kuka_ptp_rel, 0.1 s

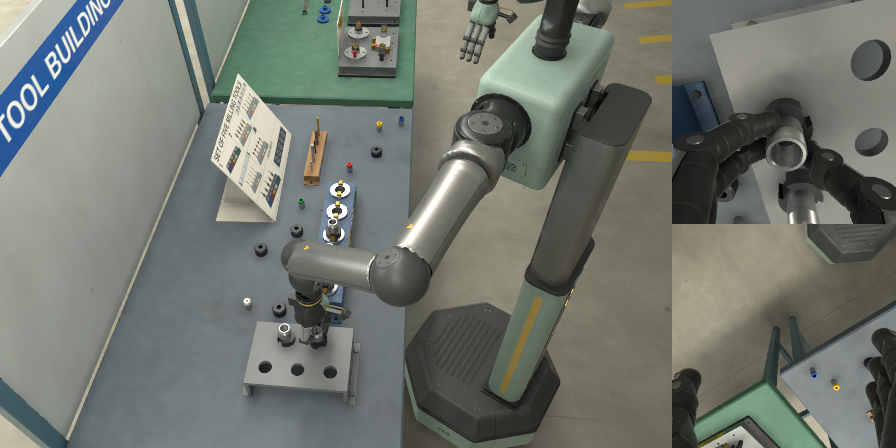R joints -5 119 2 127 -69 20 43, 372 -427 364, 0 0 -100, 0 100 0, 126, tips 0 -75 145, 23 74 147, 0 74 147, -23 74 147. L joints 91 100 -121 108 -60 -9 20, 286 557 120, 1 0 -100, -25 97 0, 17, tips 0 19 145, 23 -12 146, 0 -16 147, -23 -99 132. Torso joints 894. Base. Camera -229 1071 1346, 42 -51 -75, -81 -59 -5

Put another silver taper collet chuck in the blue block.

R: PTP_REL {A1 0.13, A2 -0.06, A3 -0.11, A4 0.04, A5 -0.04, A6 -0.03, A7 -0.04}
L: PTP_REL {A1 0.30, A2 0.81, A3 1.36, A4 0.70, A5 -1.71, A6 0.04, A7 0.06}
L: GRIP(2.1)
L: SET_ring({ring_x 0.0, ring_y 2.1, ring_z 1.6})
